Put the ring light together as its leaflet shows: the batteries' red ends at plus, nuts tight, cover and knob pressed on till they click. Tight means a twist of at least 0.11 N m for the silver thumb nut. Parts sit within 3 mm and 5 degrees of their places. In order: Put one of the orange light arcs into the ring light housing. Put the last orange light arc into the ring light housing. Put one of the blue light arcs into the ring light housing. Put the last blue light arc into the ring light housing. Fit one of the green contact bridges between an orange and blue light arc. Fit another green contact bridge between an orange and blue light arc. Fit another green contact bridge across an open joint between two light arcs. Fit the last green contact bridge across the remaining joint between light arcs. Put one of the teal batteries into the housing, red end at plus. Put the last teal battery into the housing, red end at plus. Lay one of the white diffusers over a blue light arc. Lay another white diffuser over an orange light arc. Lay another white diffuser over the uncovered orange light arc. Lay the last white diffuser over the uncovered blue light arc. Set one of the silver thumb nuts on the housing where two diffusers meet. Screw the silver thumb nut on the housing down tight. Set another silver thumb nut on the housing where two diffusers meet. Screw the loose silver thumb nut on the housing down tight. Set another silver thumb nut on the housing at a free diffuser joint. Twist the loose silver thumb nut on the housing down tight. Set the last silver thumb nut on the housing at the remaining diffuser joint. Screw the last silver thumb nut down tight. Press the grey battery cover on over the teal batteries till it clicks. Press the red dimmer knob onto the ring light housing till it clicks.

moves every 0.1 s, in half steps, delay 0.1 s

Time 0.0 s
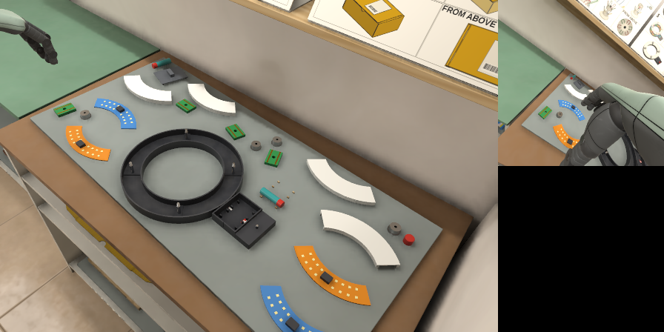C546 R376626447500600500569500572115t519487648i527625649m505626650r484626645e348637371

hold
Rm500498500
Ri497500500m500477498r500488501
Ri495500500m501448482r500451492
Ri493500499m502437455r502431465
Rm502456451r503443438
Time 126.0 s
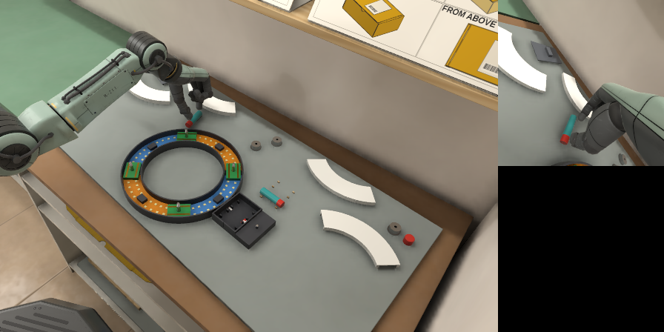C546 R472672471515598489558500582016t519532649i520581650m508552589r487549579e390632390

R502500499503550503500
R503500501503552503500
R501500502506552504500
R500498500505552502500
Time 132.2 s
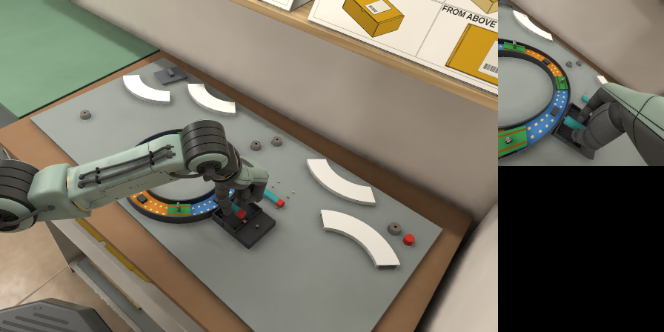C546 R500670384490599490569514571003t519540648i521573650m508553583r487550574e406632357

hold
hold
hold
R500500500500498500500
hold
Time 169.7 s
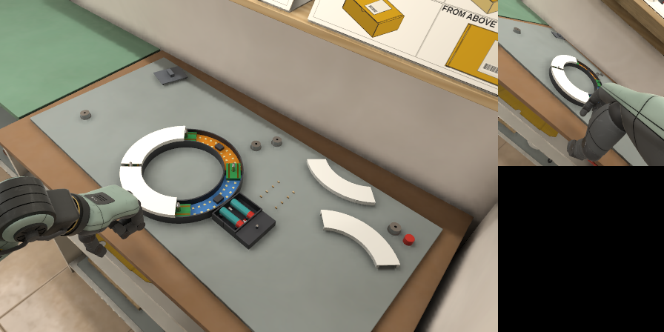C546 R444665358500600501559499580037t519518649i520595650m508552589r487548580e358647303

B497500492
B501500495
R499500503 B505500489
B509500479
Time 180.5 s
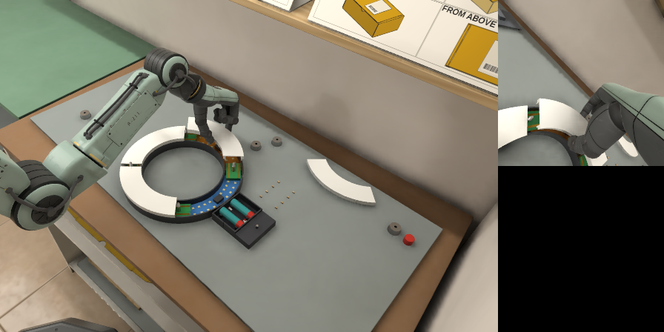C546 R490668442513598487568501573026t521525648i519587650m508554576r487551568e412637363

R499512498
R500518500
R500522500
R500522500
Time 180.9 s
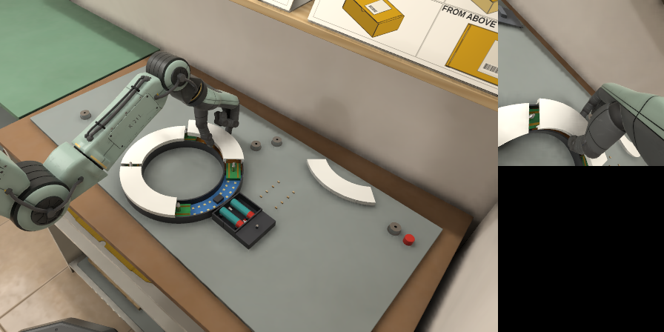C546 R490670442513598486568501573026t521525648i519587650m508554576r487551568e412637362

R500518500
R500512500t502530492
R500506500
R500502500
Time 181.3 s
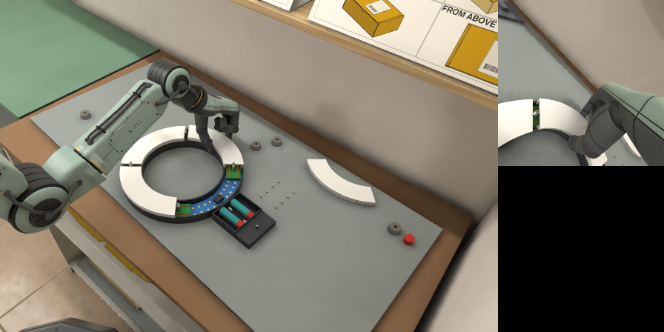C546 R490675442513598486568501573026t521525648i519587650m508554576r487551568e411638361

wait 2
Rt500515497i502485497
Rt500501500i500499500
Rt500499500i500501500
hold
Rt500499500i501500500
Ri500501500
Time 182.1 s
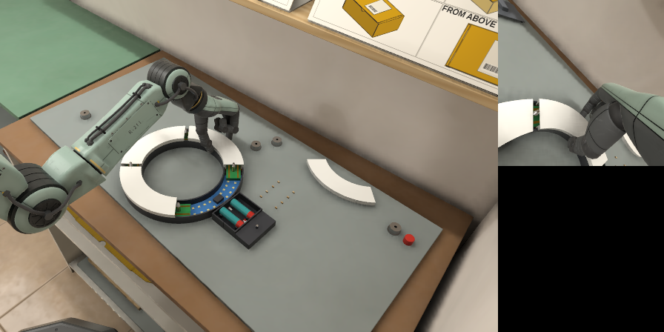C546 R490675442513598487568501573030t521522649i519590650m508554576r487551568e411638361

Rt500495500i500504500m500500501r500500501
Rt500493500i500507500m500499506r500498505
Rt499495500i500504500m500500507r500499506
Rt499499500i500501500m500500507r500499507
R500494500i500499500m499500507r500499506
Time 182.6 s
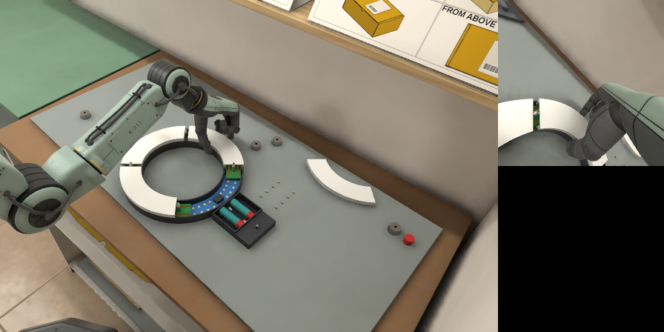C546 R490675442513598487568501573038t520517649i519596650m508553583r487550574e411638361

R500486500m499499506r500499505
R507472497r500499503
R520458490m500500502
R546458480497500497500r500500501
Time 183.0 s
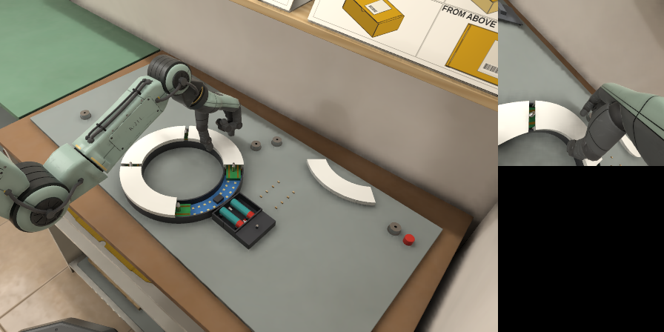C546 R492670441513598487568501573037t520517649i519595650m507552589r487548579e412637362

R576476469494500496500
R599492462494500496500
R612498457495500493500
R615498454495500491500
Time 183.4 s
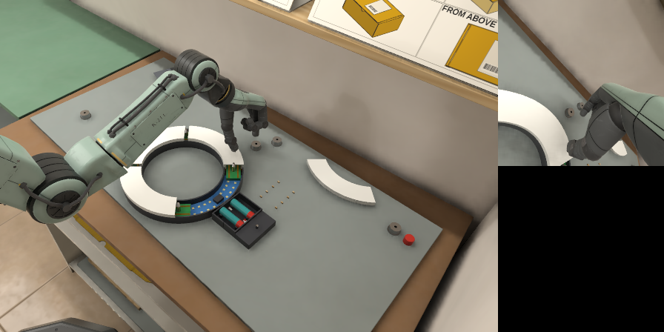C546 R513666433517597482568501573037t520517649i519595650m508552589r487549580e424632364

R615498454495500491500
R617500453495500491500
R617500453495502491500
R613500455495502491500
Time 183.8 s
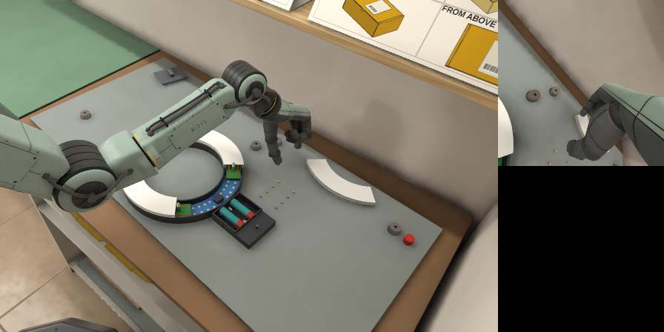C546 R540665422521595478569502572037t520517649i519595650m508553589r487549580e438624365

R610500456496500491500
R595504464496500491500
R571514473497500493500
R545522483
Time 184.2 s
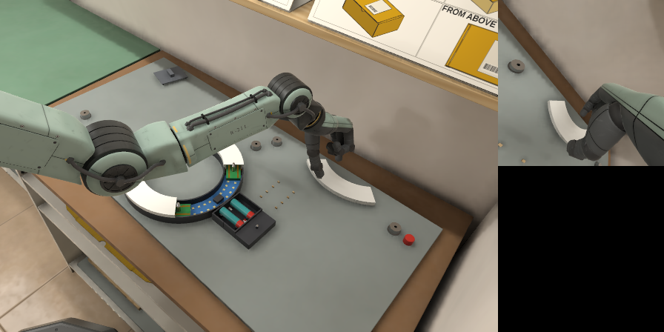C546 R559666414525593475569501572037t520517649i519595650m508553589r487549580e449615365

R521528492499500496500
R506526498
R499516503
R499506503
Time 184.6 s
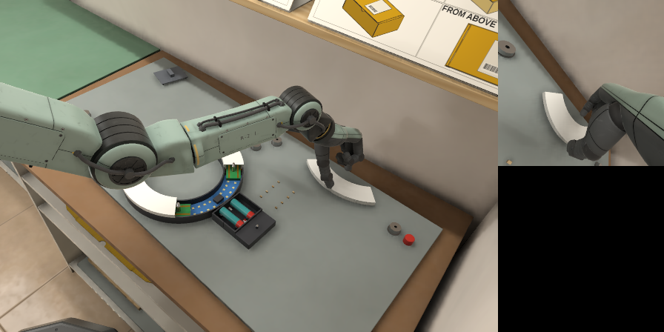C546 R564672413527593474569500572037t520517649i519595650m508553589r487549580e454611365

hold
hold
hold
R500508500
R499518498
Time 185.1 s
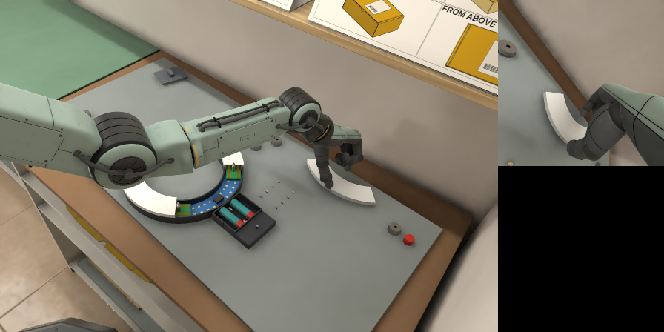C546 R564672413527593474569500572037t520517649i519595650m508553589r487549580e454611365

R499526498
R499530498
R499522498
R500512500
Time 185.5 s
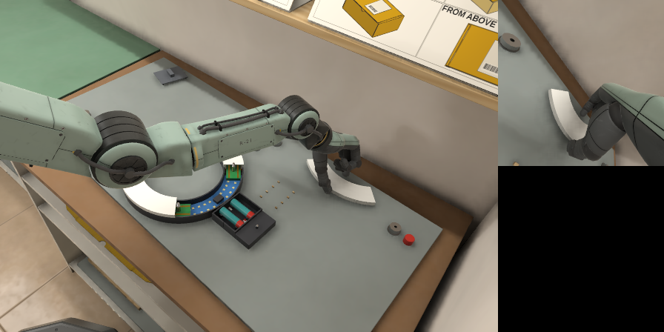C546 R563678412527593474569500572037t520517649i519595650m508553589r487549580e454610365

R500504500
hold
hold
Rt500503500i500496500
Rt500505500i500495500
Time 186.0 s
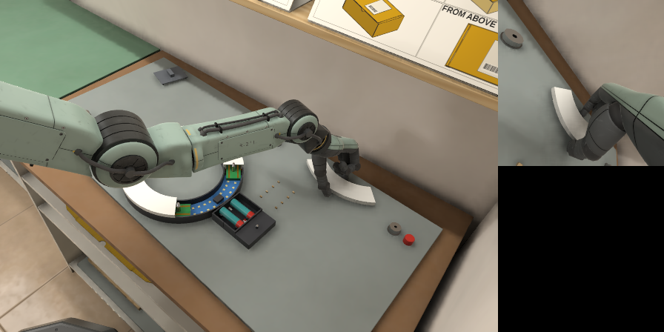C546 R564679412527593474569500572037t520518649i519595650m508553589r487549580e454610365

Ri500495500
Rt500504500i500495500
Rt500504500i500495500
Rt500499500i500499500
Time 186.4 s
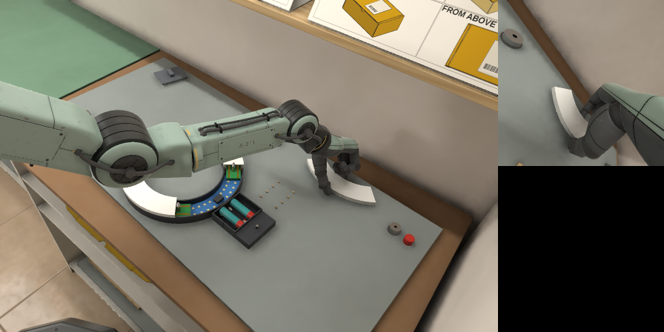C546 R564679412527593474569500572029t520522649i520589650m508552589r487549580e454610365

Rt500510498i501489498m500500499r500500499
Rt502521495i503478495m500500496r500500496
Rt502530492i504470492
Rm500500496r500500496
R500494500t502530492i504469491m500500496r500500497
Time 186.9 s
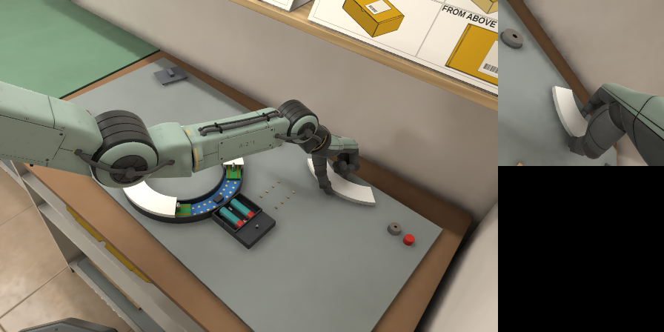C546 R564679412527593474569500572026t520525648i520587650m508553586r487549576e454610365

R500486500m500500496r500500497
R496468500500496500500m500500496r500501497
R490444497500494500500
R476438494500486500500m500500496r500501497
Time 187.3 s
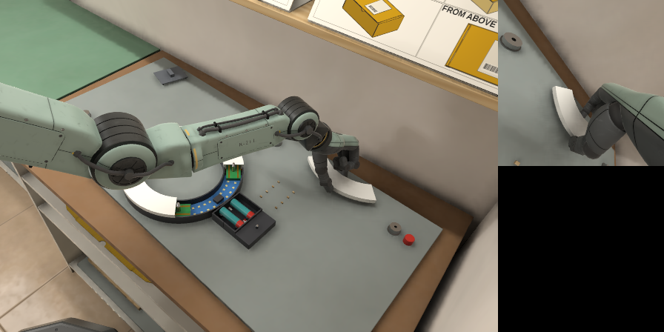C546 R563674412528593474568500574026t520525648i519587650m508553580r487549572e452613363

R456452491500474500500
R439472487501464502500m500501497r500501497
R429488482501458502500
R425498482499454503500
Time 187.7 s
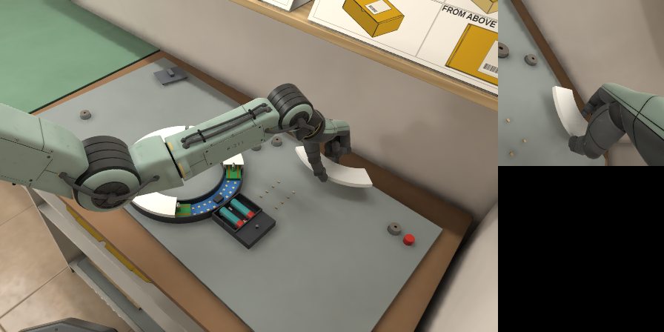C546 R554665411532593480554499584026t520525648i519587650m508553577r487550569e446621358

R423502482499452503500
R422502480501450502500
R422502480501450502500
R422500480499452503500
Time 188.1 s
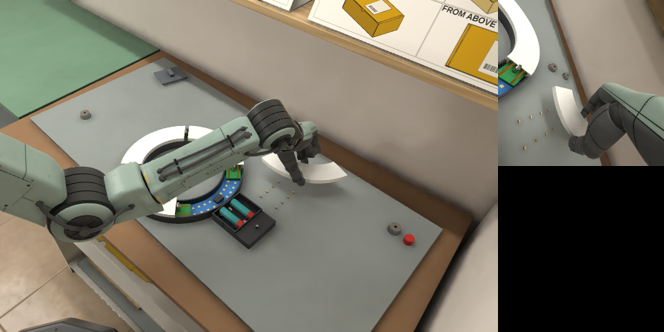C546 R535664407538592495515499599026t520525648i519587650m508554576r487551568e435631349

R423502482499452503500
R425502482499452503500
R425502482500452504500
R425502482500452504500
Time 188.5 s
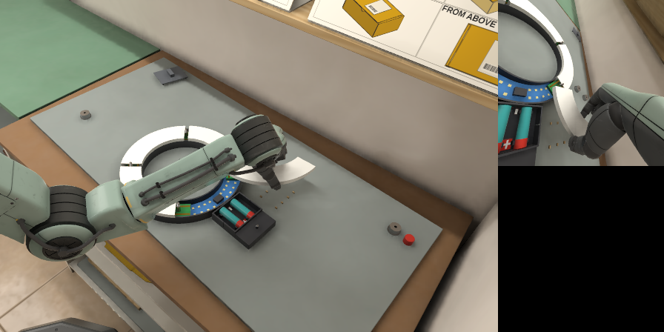C546 R518664403538592508478500598026t520525648i519587650m508554576r487551568e429635344

R425502482499452503500
R425502482499452503500
R428500485499452503500
R437502485499458503500
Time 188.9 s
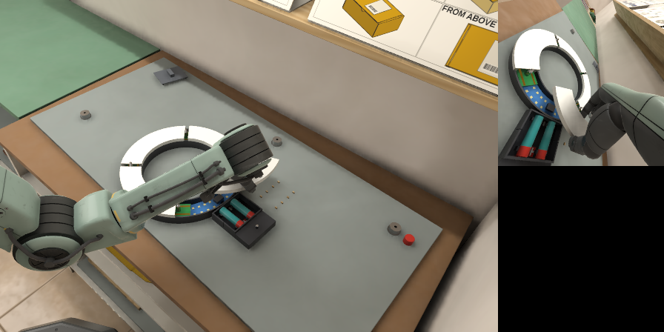C546 R501664400533592521445501583026t520525648i519587650m508554576r487551568e425637342

R451504489500468504500
R467506491500478504500
R483510496499488503500
R493512498
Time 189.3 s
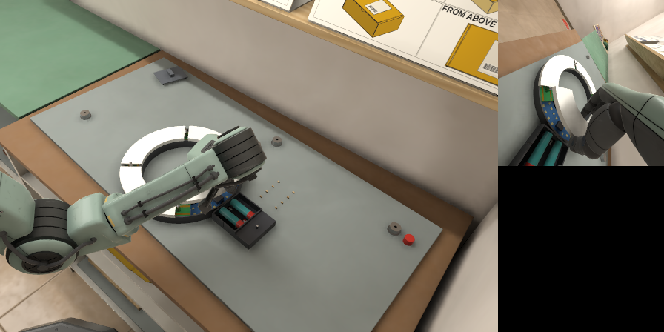C546 R491665398527592527428500569026t520525648i519587650m508554576r487551568e424638342

R498510501
hold
hold
hold
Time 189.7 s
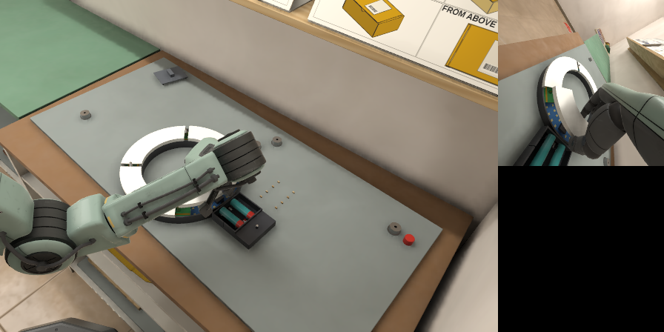C546 R491667398526593527427500569026t520525648i519587650m508554576r487551568e423638342

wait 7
R499504498500498500500
R499508496500496500500
R500510496
R499512498
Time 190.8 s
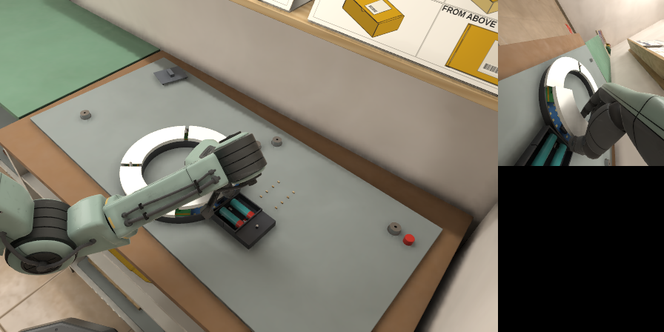C546 R491669397525593528426500568026t520525648i519587650m508554576r487551568e423638341

R500518500
R500522500
R500520500
R500518500
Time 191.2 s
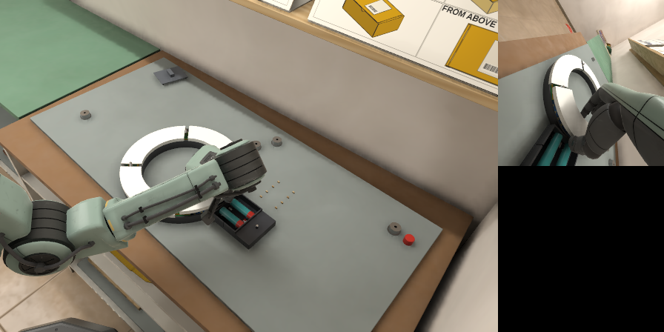C546 R491673397525593527426500568026t520525648i519587650m508554576r487551568e422638341

R500512500
R500506500
hold
hold
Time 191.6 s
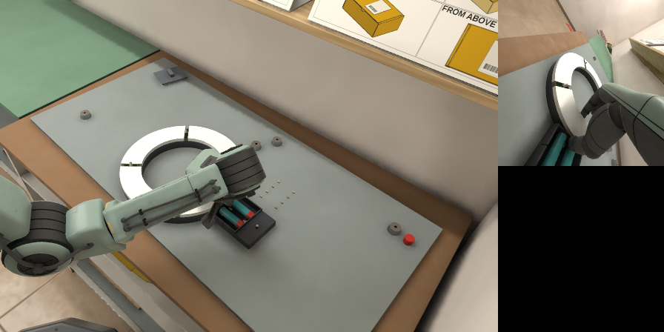C546 R491675397525593528426500568026t519525648i519587650m508554576r487551568e422639341

Rt501523495i504477494r500501499
Rt500508499i501492499r500501500
Rt500499500i500501500r500499500
Rr500499501
hold
Rt501500500i500501500
Rt500498500i500502500
Rt500494500i500506500m500499504r500499503
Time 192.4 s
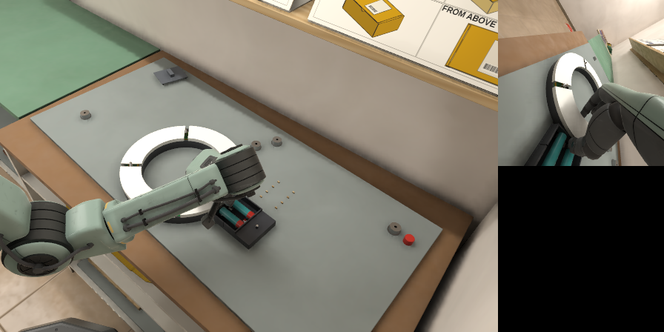C546 R491675397525593528426500568030t519522648i519590650m508554576r487551568e422639341

Rt500493500m500499508r500499506
Rt500496500i500503500m500498509r500499507
R500498500t501500500m500500507r500499507
R500490500t500501500m500500505r500499505
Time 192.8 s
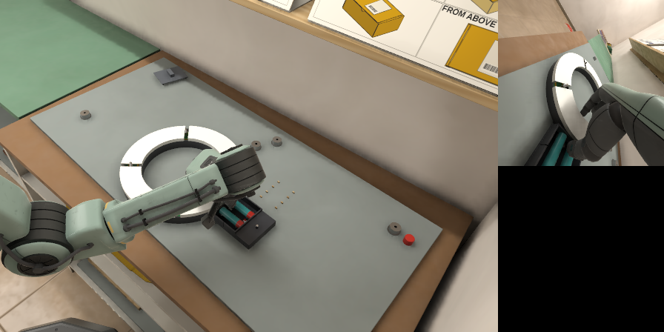C546 R491675397525593527426500568038t519516648i519595650m508552585r487549575e422639341

R500480500t500501500
R500464500m500500502
R498456501r500500501
R498466501
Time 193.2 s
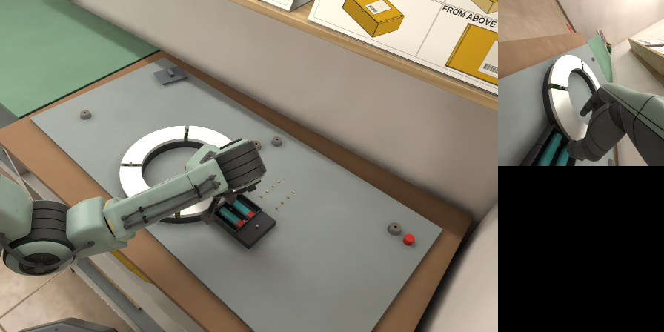C546 R491669397526593528426500568037t519517648i519595650m508552589r487548579e423638342

R500484500
hold
hold
hold
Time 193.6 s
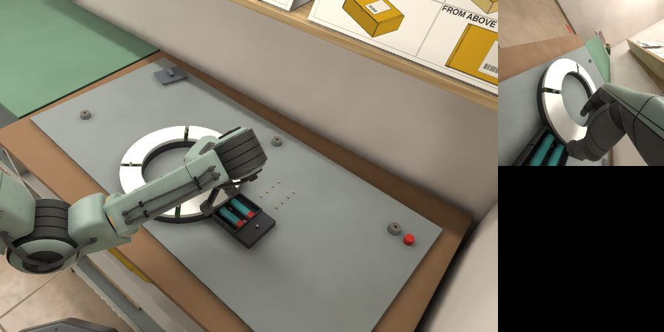C546 R491665397525593528426500568037t519517648i519595650m508552589r487548580e424638342

hold
Ri500501500
Rt500493501i500509501
Rt500482502i500519501
Rt501478501i501521500
Rt501478497i501519497
